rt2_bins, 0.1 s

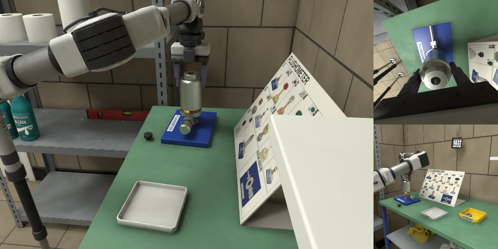R 704 297 166, 0 0 -100, 100 -4 0, 68. Base. Camera 786 -557 477, -10 88 -47, 99 11 -1

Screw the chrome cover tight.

0 127 128 128 127 129 87 126 128 128 128
